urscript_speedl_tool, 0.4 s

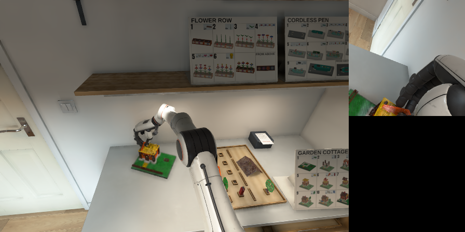R -192 696 757, -7 100 5, -95 -8 31, 9, tips 22 51 176, 34 81 178, 10 82 178, -14 60 81, -31 58 73. Base. Camera 823, 0 54 84, 100 0 0

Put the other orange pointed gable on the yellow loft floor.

speedl(in_tool([-0.001, -0.001, -0.008, 0.00, 0.00, 0.00]), a=5)
rq_move(229)
set_thumb([0.000, 0.003, 0.000])
set_index([0.000, 0.000, 0.000])
set_middle([0.000, 0.000, 0.000])
set_ring([0.000, -0.002, 0.017])
set_little([0.002, -0.003, 0.014])
set_base([0.000, 0.000, 0.000])
